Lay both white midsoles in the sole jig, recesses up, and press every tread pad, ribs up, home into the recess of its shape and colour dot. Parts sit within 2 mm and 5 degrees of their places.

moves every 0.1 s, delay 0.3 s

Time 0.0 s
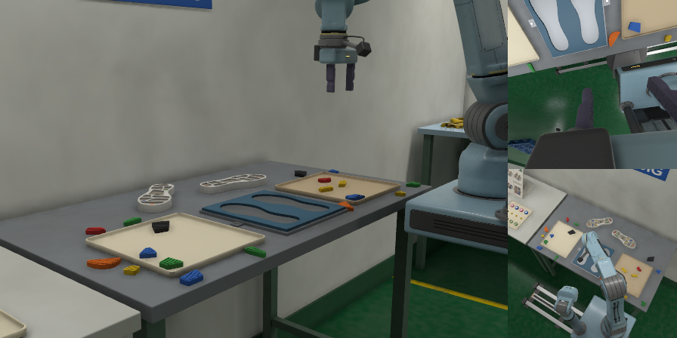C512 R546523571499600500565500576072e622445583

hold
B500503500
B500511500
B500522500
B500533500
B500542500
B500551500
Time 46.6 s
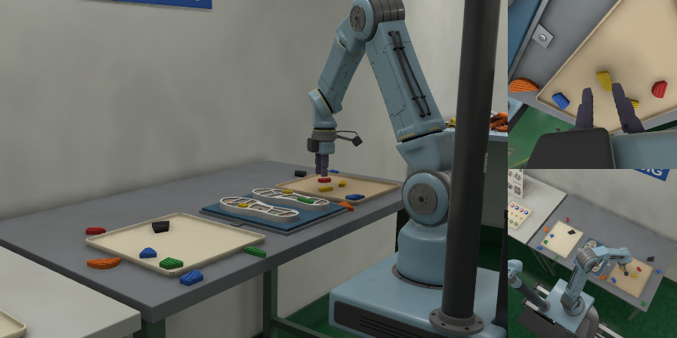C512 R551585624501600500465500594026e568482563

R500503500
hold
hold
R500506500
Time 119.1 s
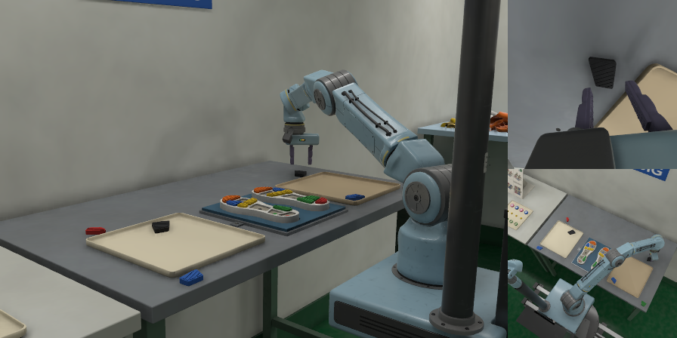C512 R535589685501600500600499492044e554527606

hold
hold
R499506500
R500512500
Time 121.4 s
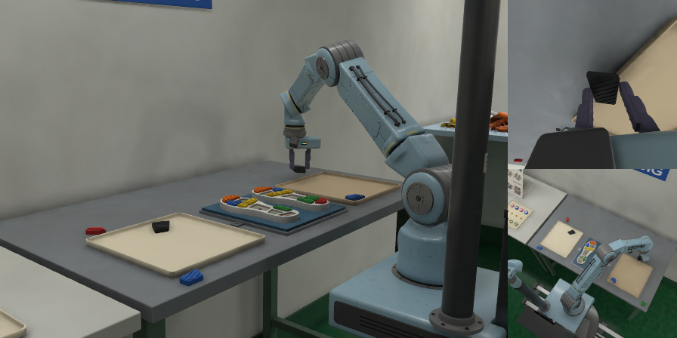C512 R532587662499600502599500517036e553505588

R493494430500480500500
R493495430500480500500
R493496432499480499500
R493497433499480499500
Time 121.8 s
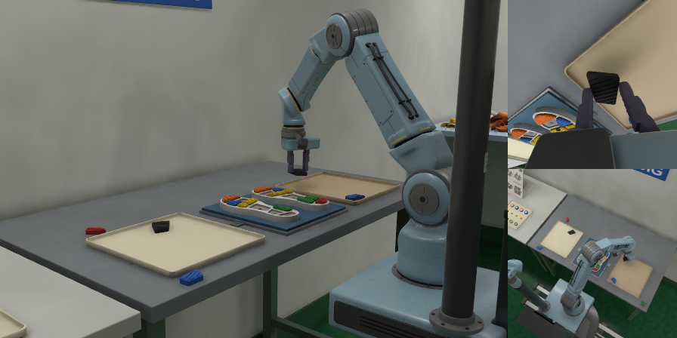C512 R529584632500600502589499546036e557489568

R494499440500483500500
R494501448500485500500
R495505464499489499500
R498508481499495499500
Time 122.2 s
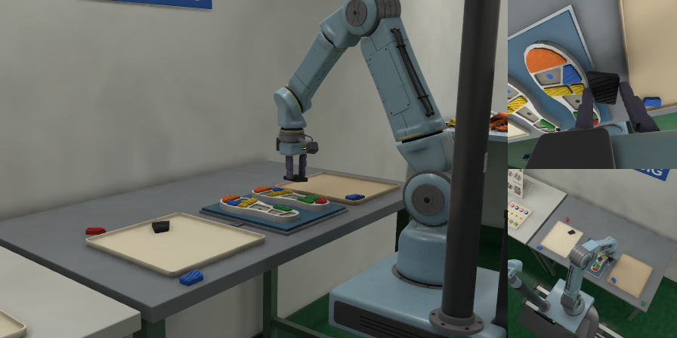C512 R526582602500600502571499570036e564479551

R499507493500498500500
R500503498
hold
hold
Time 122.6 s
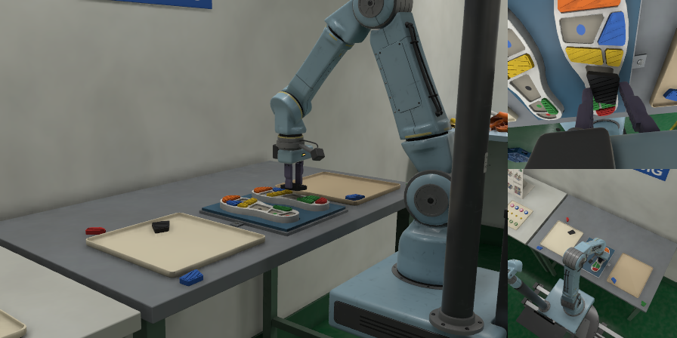C512 R524584586500600501559499581036e567477544

hold
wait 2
R500504501
R500508501
R500508500
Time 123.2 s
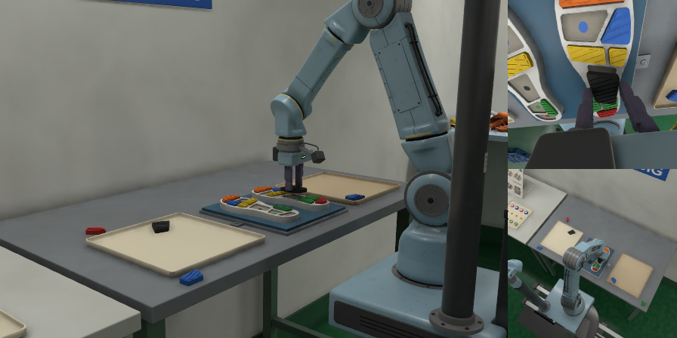C512 R524585585500600502558499581036e567477544

R500506500
R500505500
R500505500
R500505500
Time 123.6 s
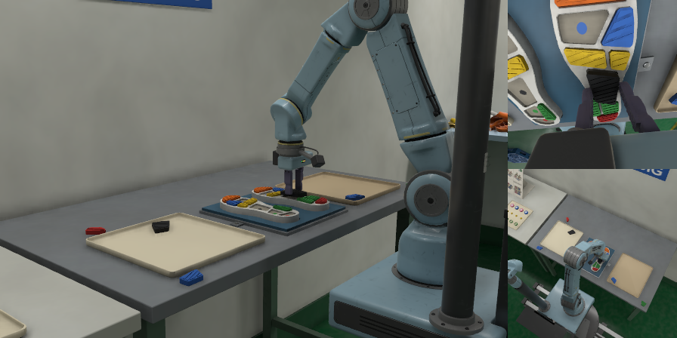C512 R524587585500600502558499581036e565477545

R500505500
R500504500
hold
hold
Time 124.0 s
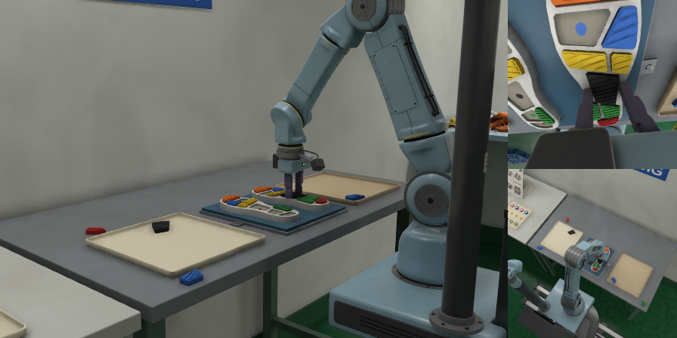C512 R524589585500600502558499581036e564478546

R500502500500500500515
R499501499500500500507
hold
hold
hold
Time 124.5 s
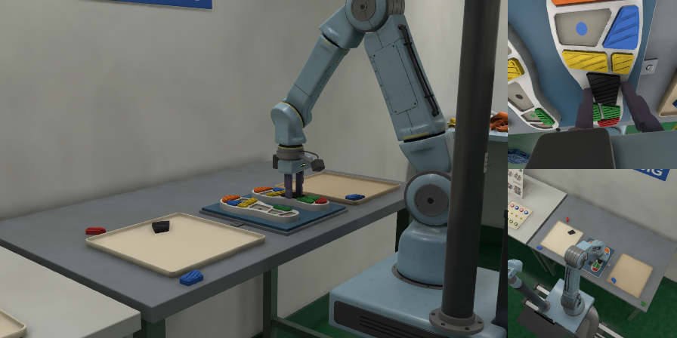C512 R524590585500600502559499581043e564478546

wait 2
R502492501
R507485502499500499500
R521483507498501497500
R536485514497501496505
R548490518495500495500
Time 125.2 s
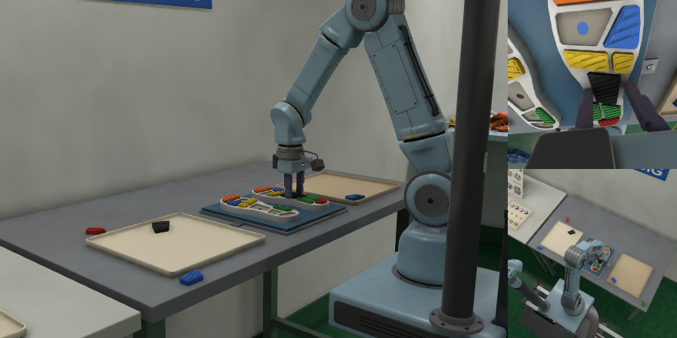C512 R524589585500600502558499581043e565478546

R553495520495500494500
R554501520495501493500
R553505519495501493500
R544511516496501494500
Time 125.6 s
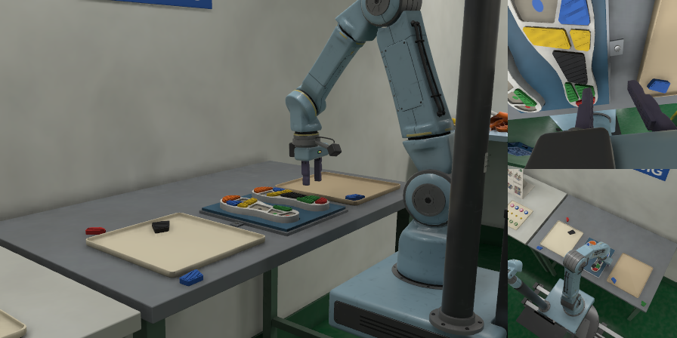C512 R538582590505600497559499581048e573475545

R534515512497500496500
R520515507
R508512503499500499500
R501507501
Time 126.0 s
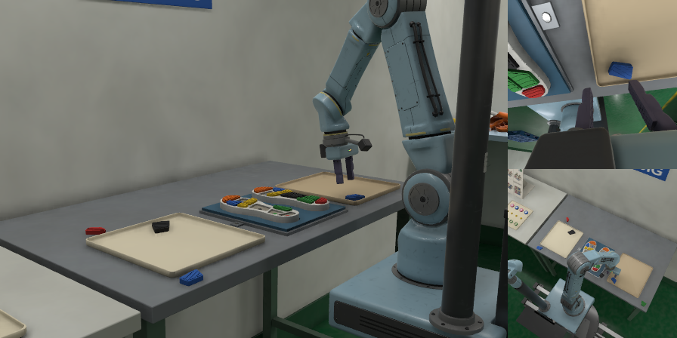C512 R560584598514598490560499580048e575476551

R500503501
hold
hold
R499506500
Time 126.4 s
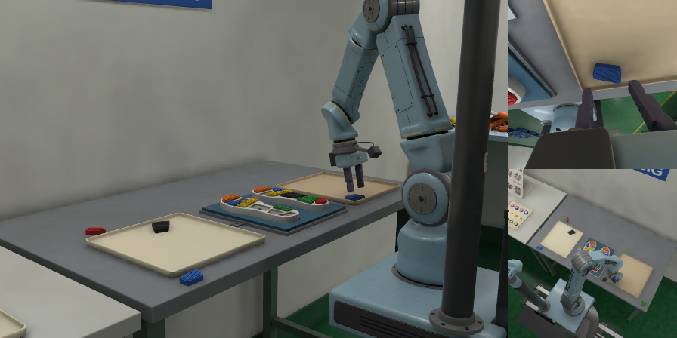C512 R566589600516598488560500580048e574478555

R499512500
R500512501
R501508501500500500485
R501504501
